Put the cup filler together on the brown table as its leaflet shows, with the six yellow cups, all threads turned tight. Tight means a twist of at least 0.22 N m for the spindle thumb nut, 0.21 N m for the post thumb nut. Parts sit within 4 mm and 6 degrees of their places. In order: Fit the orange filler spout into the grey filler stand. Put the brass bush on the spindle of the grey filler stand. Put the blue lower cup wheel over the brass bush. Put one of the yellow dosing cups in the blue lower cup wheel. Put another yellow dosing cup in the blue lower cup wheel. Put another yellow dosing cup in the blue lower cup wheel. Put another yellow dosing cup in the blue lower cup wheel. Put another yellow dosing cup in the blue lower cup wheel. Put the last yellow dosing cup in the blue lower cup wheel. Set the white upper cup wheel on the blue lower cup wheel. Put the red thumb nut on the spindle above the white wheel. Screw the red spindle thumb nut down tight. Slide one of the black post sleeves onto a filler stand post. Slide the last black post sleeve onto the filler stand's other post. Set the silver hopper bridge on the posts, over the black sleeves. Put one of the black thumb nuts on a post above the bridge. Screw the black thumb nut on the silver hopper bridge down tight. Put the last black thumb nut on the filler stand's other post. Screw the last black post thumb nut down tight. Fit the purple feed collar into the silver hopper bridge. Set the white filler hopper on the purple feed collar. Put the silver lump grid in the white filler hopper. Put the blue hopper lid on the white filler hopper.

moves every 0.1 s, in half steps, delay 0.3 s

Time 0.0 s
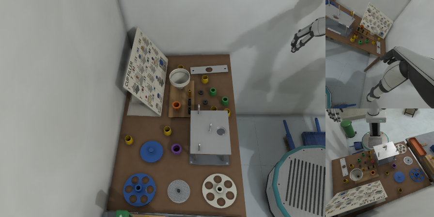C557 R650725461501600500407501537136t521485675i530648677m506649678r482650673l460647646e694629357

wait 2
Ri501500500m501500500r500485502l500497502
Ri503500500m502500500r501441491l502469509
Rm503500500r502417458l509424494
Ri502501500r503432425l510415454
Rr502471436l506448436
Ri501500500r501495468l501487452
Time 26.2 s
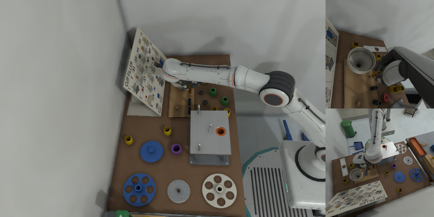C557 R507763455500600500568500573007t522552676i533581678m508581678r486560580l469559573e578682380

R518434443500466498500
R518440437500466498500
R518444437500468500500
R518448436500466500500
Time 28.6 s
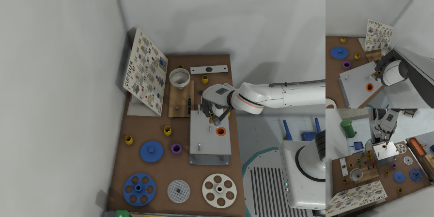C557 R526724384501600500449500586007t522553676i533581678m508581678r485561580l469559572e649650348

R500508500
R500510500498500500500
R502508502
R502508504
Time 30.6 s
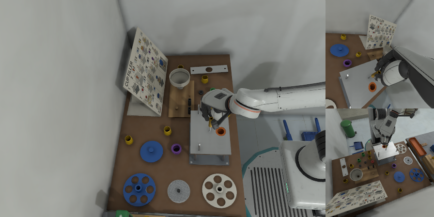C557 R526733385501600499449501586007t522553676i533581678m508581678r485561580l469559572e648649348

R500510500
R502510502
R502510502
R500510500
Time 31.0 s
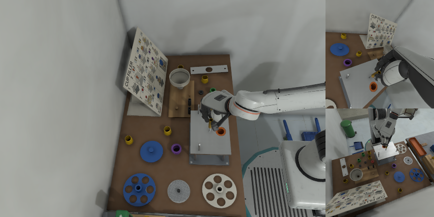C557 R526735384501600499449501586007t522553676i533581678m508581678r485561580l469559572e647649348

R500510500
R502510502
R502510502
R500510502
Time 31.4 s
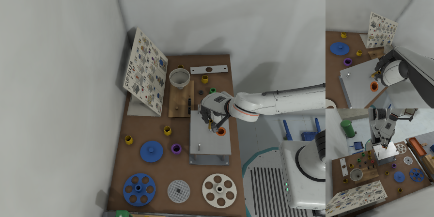C557 R526738384501600499449501586007t522553676i533581678m508581678r485561580l469559572e646649348

R500510502
R502510502
R502510500
R500510500
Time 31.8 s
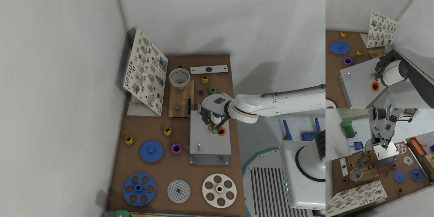C557 R526740384501600499449501586007t522552676i533581678m508581678r485561580l469559572e646649348

R500510502
R502510502
R502510502
R502510502
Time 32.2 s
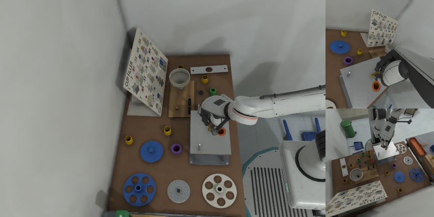C557 R526743384501600499449501586007t522552676i533581678m508581678r485561580l469559572e645649348

R500508500
R500504500
R502502500
R502502500
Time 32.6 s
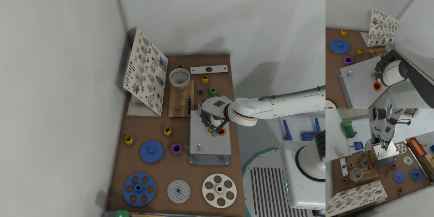C557 R526745384501600499449501586007t522552676i533581678m508581678r485561580l469559572e644649348

hold
hold
Rt501509497m500495498
Rt500504499i500498500m500498500
Rt500499500i500501500m500501500
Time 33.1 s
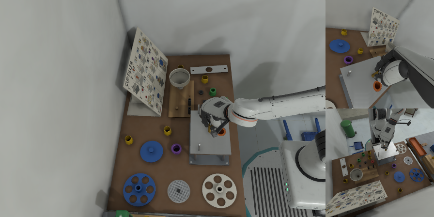C557 R526746384501600499449501586008t522552676i534581678m508582678r485561580l469559572e644649348

Rt500499500i500501500
Rt500498500i500502500m500502500
Rt500498500i500502500m500502500
Rt500496500i500504500m500504500
Rt500497500
Ri500502500r500499502l500499502
Rt500499500r500498506l500499504
R500498502r501498505l500498504
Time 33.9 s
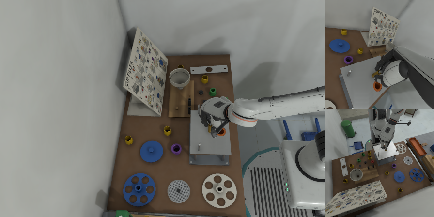C557 R526746384501600499449501586015t521549677i534585678m508585678r485561580l469559572e644649348

R500480502r500498509l502496505
R500458500t500498500i500502500m500502500l502498505
R493438493500498500500t500492500i500507500m500507500r500499506l501500503
R479428486500496498500t500487500i500513500m500512500r500500503l500500503
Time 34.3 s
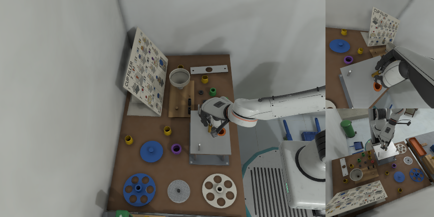C557 R526746384501600499449501586019t521547676i534586678m508587678r486559584l468558575e644649348

R453442469500488498500t500488500i500512500m500512500r500500502
R428470453500478500500l500500503
R415498443500472500500r500500501
R411512441500468502500
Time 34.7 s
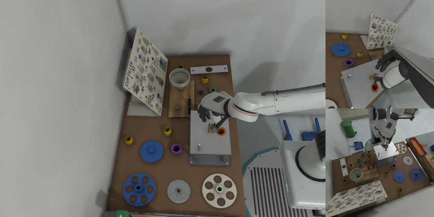C557 R524734383501600499448501586034t521539677i534594678m508594678r486557592l470556581e646649348

R413524443498466502500l501500501
R415530443498466502500
R415536443498464504500
R417538444498462504500
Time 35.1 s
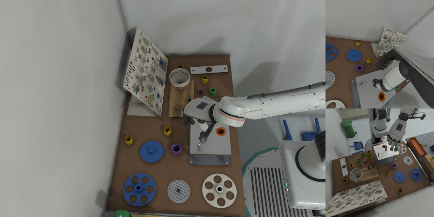C557 R506731372502600500433501574048t521532676i534601678m508601678r486557594l469556584e633649349

R419538448498464504500
R419540448497464506500
R419542446497464506500
R421544446497464506500
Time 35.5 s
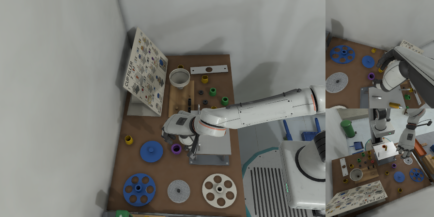C557 R490738361503600500417502556048t521532677i534601678m508601678r486557594l470555585e618652348

R421548448497464506500
R423550450497464506500
R423554450498466504500
R426556453498468504500
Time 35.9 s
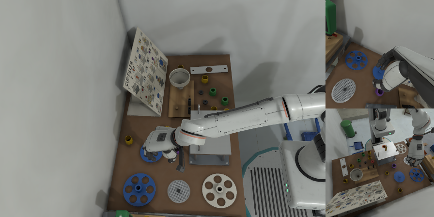C557 R470748348503600500404503528048t521532677i534601678m508601678r486557594l470555585e601657347

R436566459497470506500
R449574467497474506500
R468568479497484506500
R485552490498492504500
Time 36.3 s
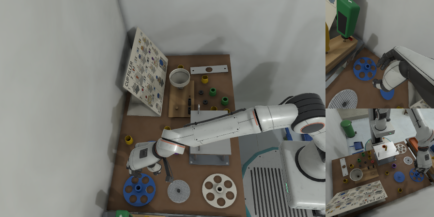C557 R453759337503600501400503502048t521532677i534601678m508601678r486557594l470555585e584668346

R498528500
R502512502
hold
hold
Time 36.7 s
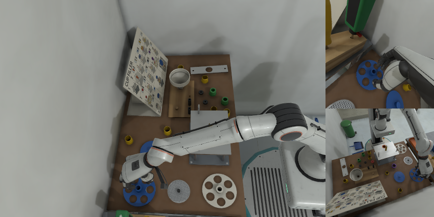C557 R444773332502600501401502488048t521532677i534601678m508601678r486557594l470555585e574677345

R502498500500500502500
hold
R498500500
R488508497
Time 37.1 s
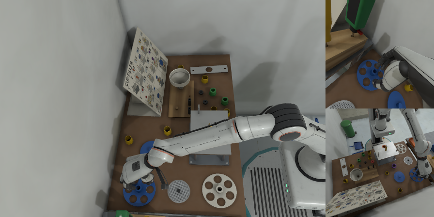C557 R444775332501600500401501488048t521532677i534601678m508601678r486557594l470555585e574677345

R485520492
R487532493500500502500
R494538497t500504500i500496500m500496500
R498532500t500505500m500495500
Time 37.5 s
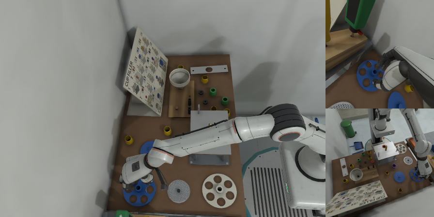C557 R443776332500600500401500488048t521532677i534601678m508601678r486557594l470555585e573678345

R502520500i500496500
R502508500t500503500i500499500r500500499l500500499
Rt500499500r499500500l500500501
Rt500502500i500499500m500498500r500500499l501500500
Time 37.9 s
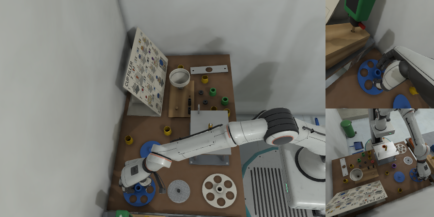C557 R441783331500600500401500488044t521534677i534599678m508599678r486557594l470555585e570682345

Rt500501500m501499500r500500501l500500501
Rt500504500i500496500m501495500r501500500
Rt500504500i500496500m500495500
Rt500504500i500496500m500495500
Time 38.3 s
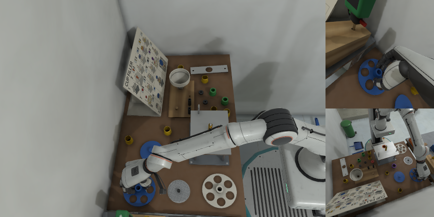C557 R441785331500600500401500488037t521537677i534596678m508596678r486557594l470555585e569683345

Rt500504500i500496500m500495500r499500500
Rt500504500i500496500m500495500
Rt499500500i500496500m500499500
Rt500501500i500499500m500499500
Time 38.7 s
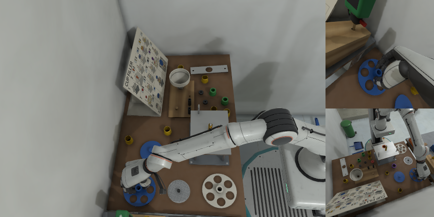C557 R441785331500600500401500488028t522542677i534592678m509590678r487557594l470555585e569683345

Rt500507498i499498499m500496498r500501498l501500498
Rt501512497i499497499m499494498r500500496l501501496
Ri499496499r500500496
Rr500500496l501501496
Ri500495499r500500496l501501496
